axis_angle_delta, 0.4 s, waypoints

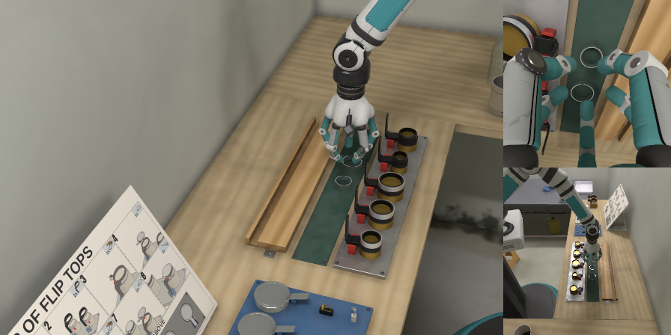R 540 -166 904, 0 0 -100, 48 -88 -1, 48, tips 0 -32 147, 30 -9 147, 18 25 146, -19 26 146, -30 -10 147. Camera 690 1138 1834, 4 -80 -60, -100 -2 -4

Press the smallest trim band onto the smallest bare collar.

position: 0.6 -0.4 -2.8; rotation: -0.18 -0.35 -0.92 0.9; gripper: 4.7; thumb: 0.0 0.0 0.0; index: 0.0 0.0 0.0; middle: 0.0 0.0 0.0; ring: 0.0 0.0 0.0; little: 0.0 0.0 0.0
